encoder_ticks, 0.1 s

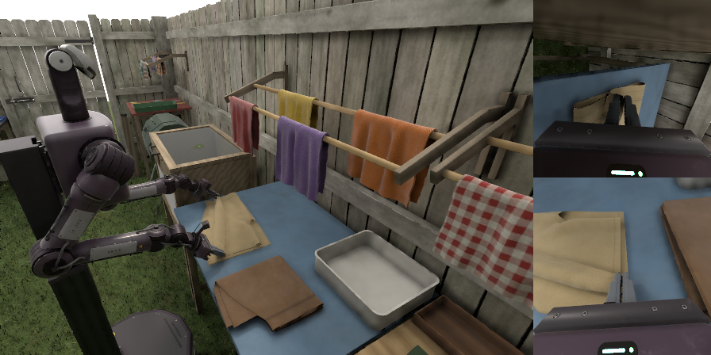R joints -45 -5 -3 122 14 -30 -3, 369 -244 36, 71 -15 -68, -21 -98 -1, 2. L joints -1 -3 2 88 -12 -35 86, 601 171 34, 77 -17 -62, 60 -13 79, 7. Torso joints 804. Base. Camera -55 -1045 811, 58 69 -44, 76 -65 -1
1541,1993,2008,3437,2207,1710,2011,2,2032,2016,2068,3051,1917,1645,3023,7,804,0,0,2048

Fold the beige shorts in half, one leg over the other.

1543,1994,2009,3432,2212,1706,2005,0,2033,2017,2068,3050,1921,1646,3021,6,804,0,0,2048
